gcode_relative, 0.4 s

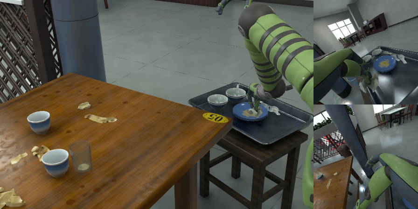R 597 -265 1029, 20 72 -66, 94 -34 -8, 118, tips 15 -28 141, 23 110 144, 6 110 144. L 510 -337 621, 20 -29 -94, -77 54 -33, 0, tips 14 -31 146, 23 -43 144, 5 -44 143. Camera -35 1042 1407, 54 -70 -47, -81 -59 -5

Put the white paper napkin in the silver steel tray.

T2 G91 G1 X-7.9 Y-50.3 Z-70.1 A0.5 B-0.4 C-2.7 S0.0
